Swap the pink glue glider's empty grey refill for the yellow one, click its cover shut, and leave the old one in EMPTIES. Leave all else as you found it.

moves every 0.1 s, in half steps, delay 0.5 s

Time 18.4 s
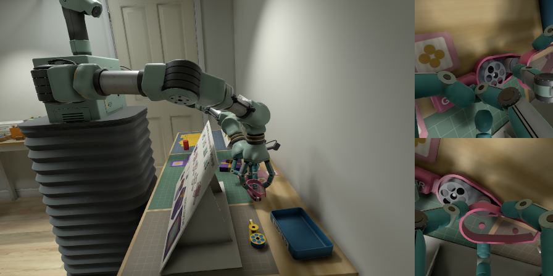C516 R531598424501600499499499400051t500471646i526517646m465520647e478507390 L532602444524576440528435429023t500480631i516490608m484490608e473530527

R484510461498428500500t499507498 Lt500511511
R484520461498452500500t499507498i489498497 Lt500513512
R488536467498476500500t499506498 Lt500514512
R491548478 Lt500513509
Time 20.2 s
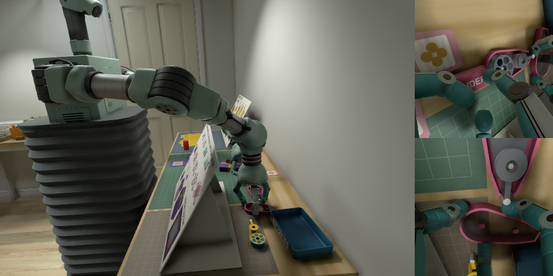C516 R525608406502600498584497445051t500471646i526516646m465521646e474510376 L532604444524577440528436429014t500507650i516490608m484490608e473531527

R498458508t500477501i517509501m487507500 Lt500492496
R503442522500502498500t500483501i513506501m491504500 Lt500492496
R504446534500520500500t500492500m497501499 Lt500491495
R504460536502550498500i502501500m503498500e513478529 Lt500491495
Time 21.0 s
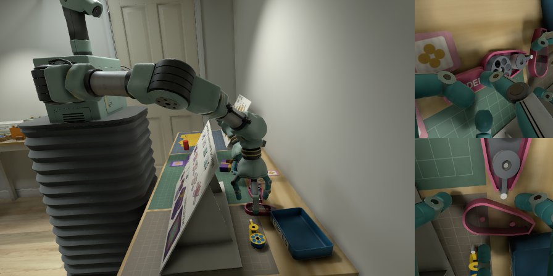C516 R526602408502600498583497445086t500450646i542525647m453527647e474506376 L532603444524576440528435429011t500503648i516490608m484490608e473530527

R505496528502608498500
R504496530502608498500
R504498532502610498500
R504498532502610498500
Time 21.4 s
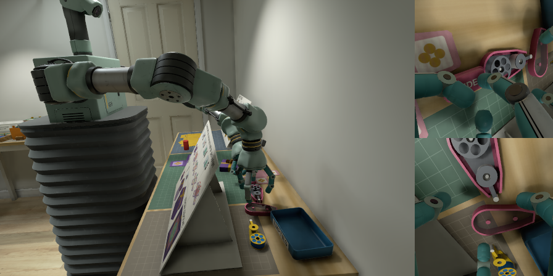C516 R526599413501600498552497414084t500450646i543525647m456525647e475503379 L532603444524576440528435429010t500499646i516490608m484490608e473530527

R504498532502610498500 Lt500495497
R504498534502610500500
R504498534502610500500
R504498532502610500500 Lt500495498
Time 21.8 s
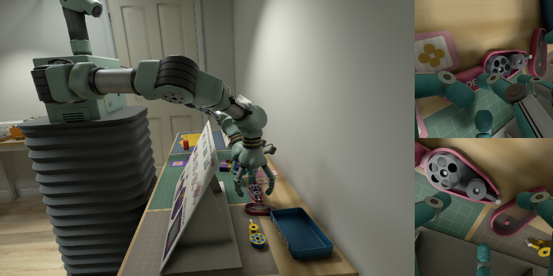C516 R528599418501600498491498400084t500450646i543525647m457525647e476504382 L532603444524576440528435429010t500499646i516490608m484490608e473530527

R504498532502604500500
R504496530502598500500 Lt500496498
R504496530502582500500
R504496530500562500500
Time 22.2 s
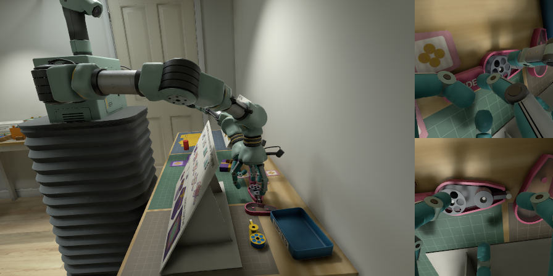C516 R529599423501600499434500425084t500450646i543525647m457525647e478506386 L532603444524576440528435429010t500499646i516490608m484490608e473530527

R503498524500538500500
hold
R498498506
Lt500496498
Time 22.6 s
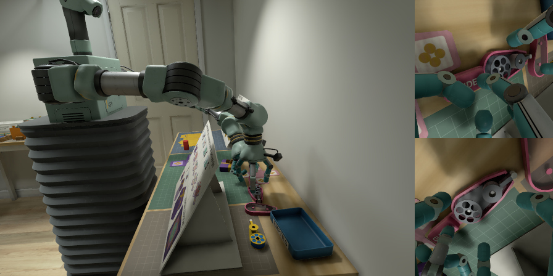C516 R530599428500600500403500476084t500450646i543525647m457525647e478508391 L532603444524576440528435429010t500499647i516490608m484490608e473530527

hold
hold
Lt500497498
hold
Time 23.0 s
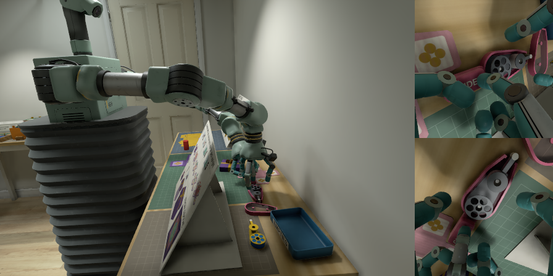C516 R531599432500600500400500498084t500450646i543525647m457525647e479509394 L532603444524576440528435429010t500499647i516490608m484490608e473530527

R496496500
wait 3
R498506504t500504500i497498500m504498500
R498516508500498500500t500505500i496497500
R497526510t500505500i496497500m504497500
R498528506t500505500i496497500m504497500
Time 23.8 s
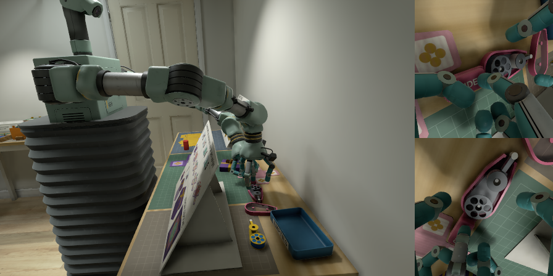C516 R531598432500600500400500498084t500450646i543525647m457525647e479508394 L532603444524576440528435429009t500500646i516490608m484490608e473530527

R498526504t500505500i496497500m504497500
R498524502t500505500i495498500m504497500
R498516502t500505500i495498500m504497500
R498506502t500505500i495498500m504497500 Lm499501500
Rt500505500i495497500m504497500 Lm499502500
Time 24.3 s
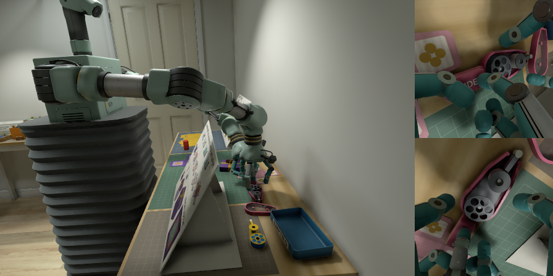C516 R531601433500600500400500497074t500455646i539523647m461523647e479510395 L532603444524576440528435429009t500500647i516490608m484490608e473530527

Rt500505500m504497500
Rt500505500i495497500m504497500
Rt500505500i495497500m504497500
Rt500505500i495497500m504498500 Lt500495498
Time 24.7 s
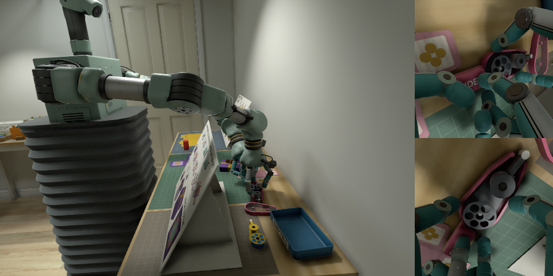C516 R531605433500600500400500497062t500461647i535520647m467520647e479514397 L532603444524576440528435429010t500500647i516490608m484490608e473530527

Rt500501500i495497500m504498500 Lm501499500
Rt500499500i495497500m504498500
Ri496497500m504498500 Lt500496498
Ri496497500m504498500
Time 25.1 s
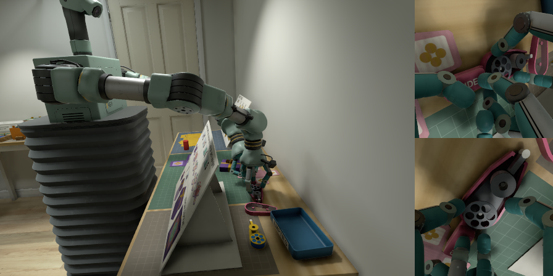C516 R531605433500600500400500497051t500468647i530518647m472516647e479514397 L532603444524576440528435429010t500500647i516490608m483491608e473530527

Ri496497500m504498500
Ri496498500m504497500
Ri496498500m504497500
Rt500501500i499500500m500499500
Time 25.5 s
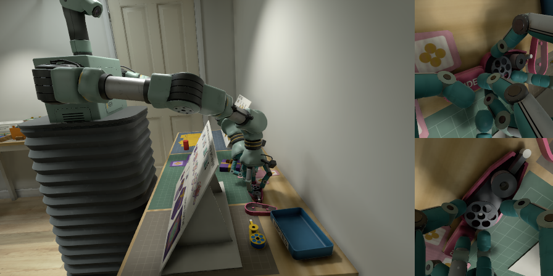C516 R531605433500600500400500497043t500468647i525515647m476514647e479514397 L532603444524576440528435429010t500499647i516490608m484490608e473530527

Rt500505499i495497498m505497498 Lt500497498
Rt500510497i490495495m511494494
Rt500509497i491495496
Ri490495496m511493495
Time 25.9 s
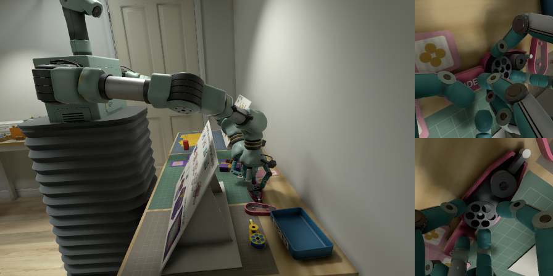C516 R531605433500600500400500497037t500468647i521512647m480512647e479514397 L532603444524576440528435429009t500500647i516490608m484490608e473530527

Rt500509497i489494495m513492494
R498490500t500511496i487493494m515491492
R498476500
R498458498 L494498506
R498444494t500509497i489494495m510494495 L494486510502498500500
R501444484t500507498i491495496m508495496 L489468521502496500500
R506452468 L484448535t500497499
R511464448500498496500 L477438553t500502501
R516478431500496492500i492495497 L473442565500502500500
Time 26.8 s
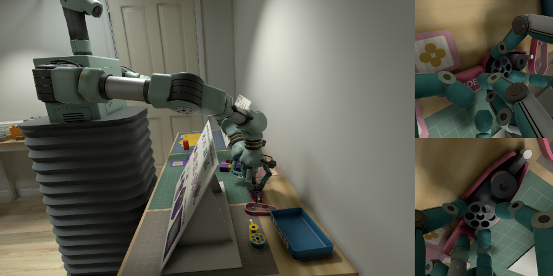C516 R531605433500600500400500497033t500470646i520512646m482511646e479513397 L532603444524576440528435429009t500500646i516490608m484490608e473530527

R521488411501494486500 L473452563e491464568
R527496395501492484500 L475466551e489472554
R530498383501492482500 L482478533500502500500t500501501
R532498377501492482500 L489488515
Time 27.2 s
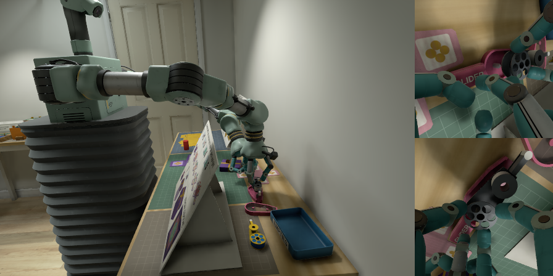C516 R532596431500600500400500497034t500470646i520512646m482511646e479507393 L531599447525577441530436429011t500497645i516490608m484490608e474526532

R532498375501492482500
R532496375501492480500e479508445 L496496500
R530496381499492482500e478514453
R528496391499494484500e482520463
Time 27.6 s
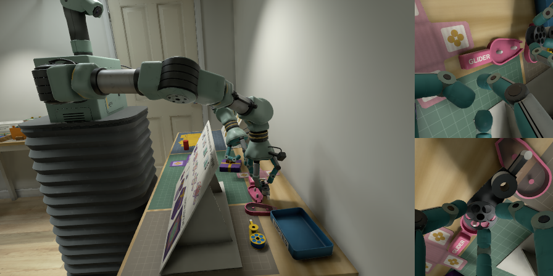C516 R535594418506600501400506494034t500470646i520512646m482511646e477505383 L527591457525577441529436429010t500499646i516490608m484490608e473519544

R523496411499496488500e485524475
R515496435
R510496460500498496500i492494496m509496497
hold
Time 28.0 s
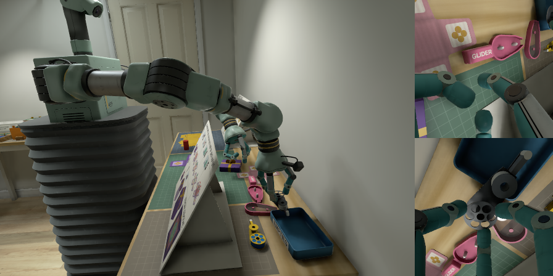C516 R542594397516599502402516489034t500470646i520512646m482511646e472506371 L526590459524577441528436429009t500500647i516490608m484490608e472518546

R498496494
hold
hold
hold
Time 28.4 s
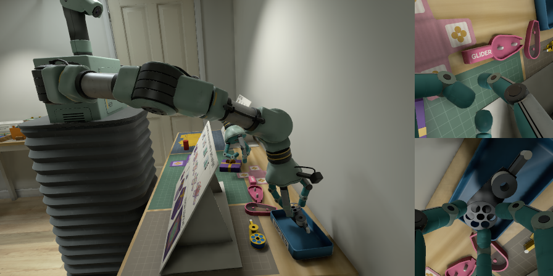C516 R547594380524597502404524486034t500470646i520512646m482511646e469508364 L526590459524577441528436429009t500500647i516490608m484490608e472518546

hold
R494496504
hold
hold
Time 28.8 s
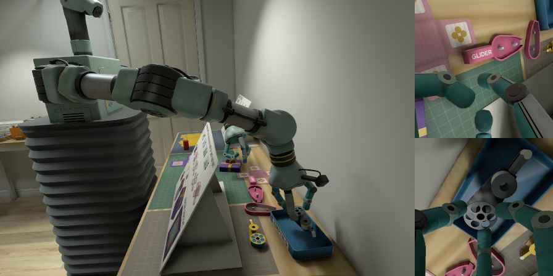C516 R548594378524597503404524486034t500470646i520512646m482511646e469509364 L526590459524577441528436429009t500500647i516490608m484490608e472518546

R496496504
hold
hold
R496510506500498502500
R496524508502496502500
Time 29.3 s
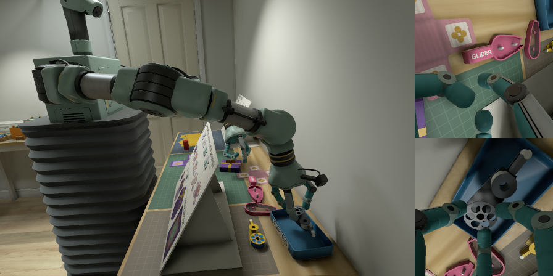C516 R547594378524597503404524486034t500470646i520512646m482511646e469508364 L526590459524577441528436429009t500500647i516490608m484490608e472518546

R494538510502494504500
R496542506
R496540504
R496534504
R494522502
hold
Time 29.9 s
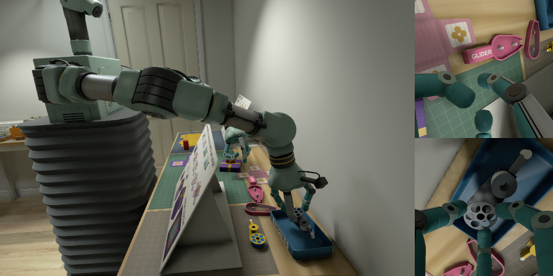C516 R547596379523597503404523485034t500470646i520512646m482511646e469510365 L526590459524577441528436429009t500500647i516490608m484490608e472518546

hold
R496496502
hold
hold
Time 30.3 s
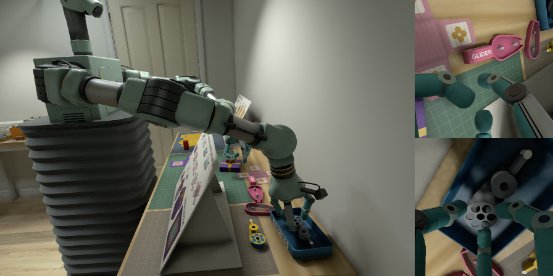C516 R547604379522597504404522483034t500470646i520512646m482511646e470516368 L526590459524577441529436429009t500500647i516490608m484490608e472518546

Rt500504499i496497498m504497498
R496498502t500501500i499500500m501500500
Rt500499500i501501500m499501500
R496496502t500497500i502501500m498502500
R496482502t500496500i503502500m497502500
R494466502t500492500i510506500m489506500
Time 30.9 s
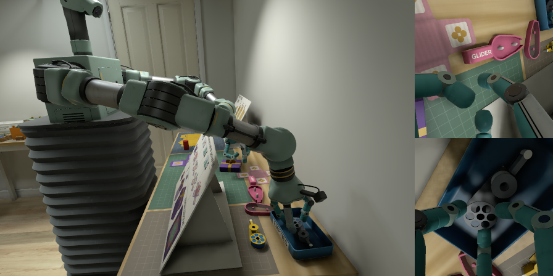C516 R547605379522597504404522483034t500470646i520512646m482511646e470517368 L526590459524577441528436429009t500500647i516490608m484490608e472518546

R480452495498498500500t500489500i514508500m484508500
R463452488498490502500t500493500
R451462481492466506500t500498500
R445476481487442511500
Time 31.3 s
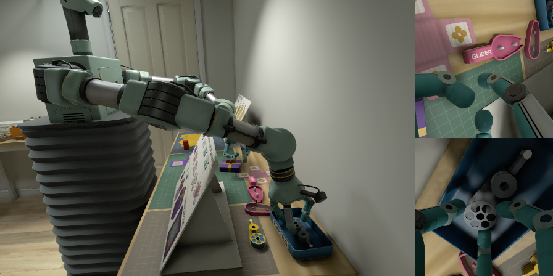C516 R547605379522597504404522483038t500467647i522513646m480512646e470517368 L526590459524577441528436429009t500500647i516490608m484490608e472518546

R439490479483422517500
R435494477483412519500
R433496477485408521500
R437496477489410519500
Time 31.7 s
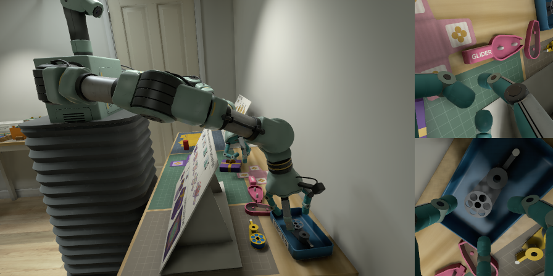C516 R544598378521598504404522480065t500457647i535520646m466520646e468512364 L526590459524577441528436429009t500500647i516490608m484490608e472518546

R441498479491424518500
R447502481495444514500
R457506486498466508500
R468512490
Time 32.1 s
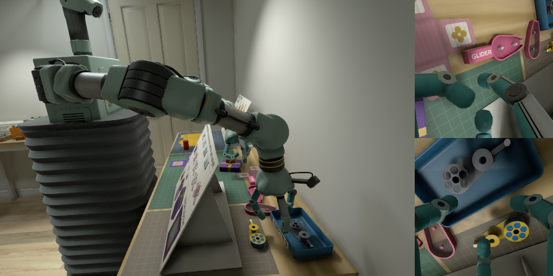C516 R534597374511599502421510440067t500458647i536521646m464521646e465507358 L526590459524577441528436429009t500500647i516490608m484490608e472518546

R480510495
hold
hold
hold
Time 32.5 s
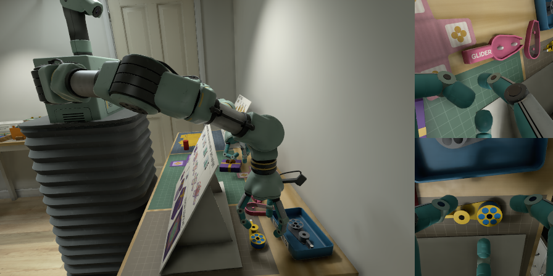C516 R525597370501600500452501412068t500458647i536521646m464521646e463505355 L526590459524577441528436429009t500500647i516490608m484490608e472518546

R496506500500498500500t500504500i497498500m503498500
R494516498500494500500t500505500i496498500m504498500
R492524498t500505500m504498500
R494528500t500505500i496498500m504498500
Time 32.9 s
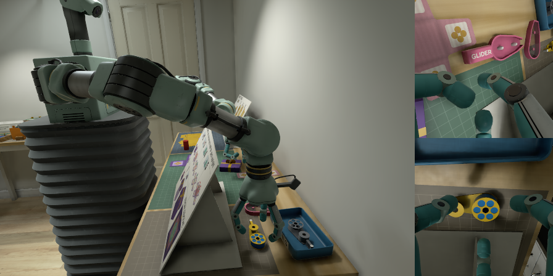C516 R522599369500600500456500410068t500458647i536521646m464521646e461505353 L526590459524577441528436429009t500500647i516490608m484490608e472518546

R494526500498498500500t500505500i496498500m504498500
R496522502t500505500i496498500m504498500
Rt500505500i496498500m504498500
R498504502t500505500i496498500m504498500
R498498502t500505500i496498500m504498500
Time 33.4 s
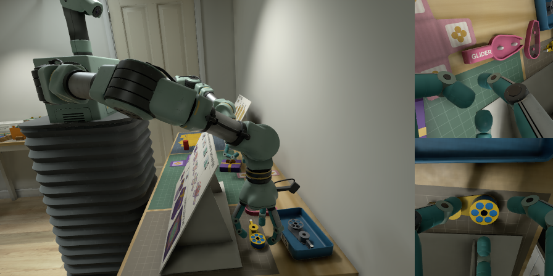C516 R521602368500600500458500409059t500463647i533519646m467519646e461507353 L526590459524577441528436429009t500500647i516490608m484490608e472518546

Rt500505500i496498500m504498500
Rt500505500i497498500m504497500
Rt500505500i497498500m504497500
Rt500501500i497498500m499500500
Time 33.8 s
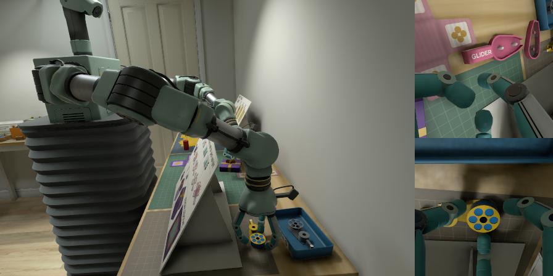C516 R521606368500600499459499409048t500469647i529517646m472517646e462510354 L526590459524577441528436429009t500500647i516490608m484490608e472518546

Ri497498501m499500500
Ri496498501
Rt500502499i499499499m502499499
Rt500507498i495497497m507496498
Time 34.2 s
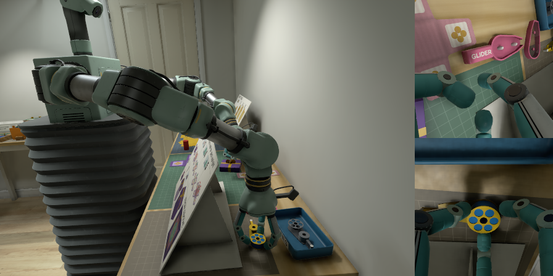C516 R521606368500600499459500409038t500475647i524514646m476514647e462510354 L526590459524577441528436429009t500500647i516490608m484490608e472518546

Rt500510496i492495495m511494496
hold
Rt500508497i492494497m508494497
R498486502i492494497
R498470502
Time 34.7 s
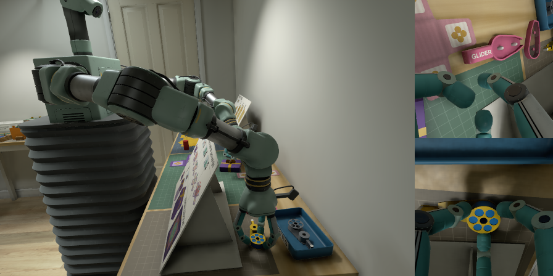C516 R521606368500600499459499409036t500475647i522513647m475514647e462510354 L526590459524577441528436429009t500500647i516490608m484490608e472518546

R497452512
R501440526
R502446542500512500500
R505460552500532500500e519478525
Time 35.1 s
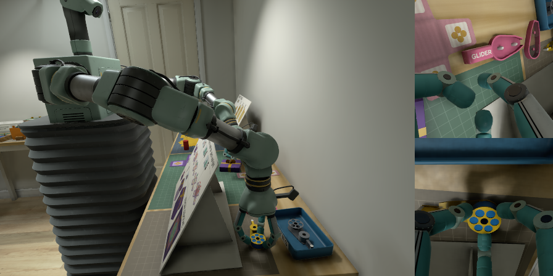C516 R521606368500600499459500409034t500477646i521513646m477514646e462510354 L526590459524577441528436429009t500500647i516490608m484490608e472518546

R505478560500560500500e524490533
R505490562500586500500e526498537
R507494564500602500500e526504539
R507496566500610500500t500509497i491493496m510492496e528506543
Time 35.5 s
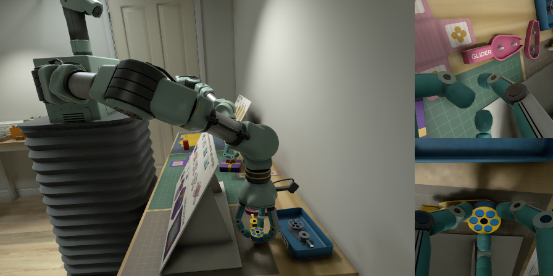C516 R521601369500600500459500409034t500477646i521513646m477514646e462506353 L526590459524577441528436429009t500500647i516490608m484490608e472518546

R507498568500614500500t500510496i490492495m511492495
R506496570500614498500t500511496i489491495m512491495
R506496570500614498500
R506498570500614498500
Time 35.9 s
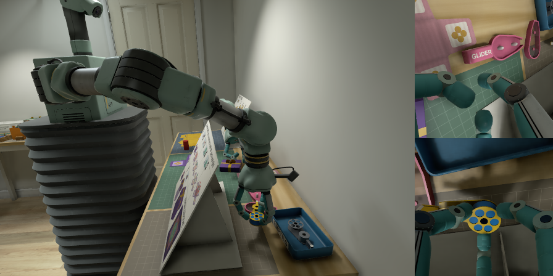C516 R523596378500600499435500424034t500477646i521513646m477514646e464502356 L526590459524577441528436429009t500500647i516490608m484490608e472518546

R506498570502614500500t500512495i489492495
R509498569502614500500
R509496569500614500500
R508496571500614500500
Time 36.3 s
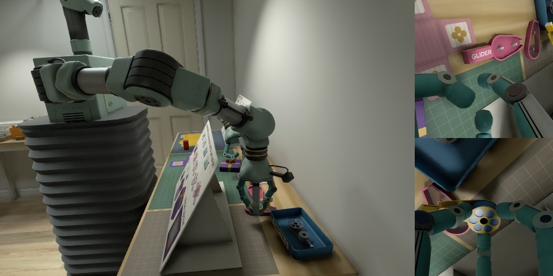C516 R524596390500600500402500478033t500477647i521512646m477513646e468503362 L526590459524577441528436429009t500500647i516490608m484490608e472517546

R506496570500614500500
R507498568500614500500
R507496568500614500500
R507498568500614500500
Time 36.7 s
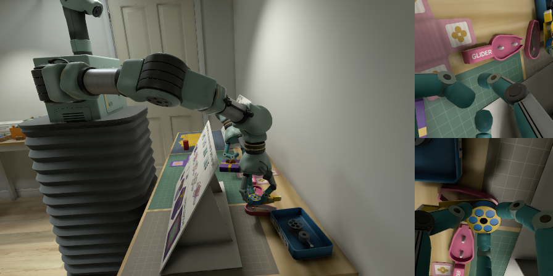C516 R526596401500600500409500542033t500477647i521512646m477513646e471504369 L526590459524577441528436429009t500500647i516490608m484490608e472518546

R507496564500610498500
R503496556500606500500
R503498550500586500500
R505502554500558500500
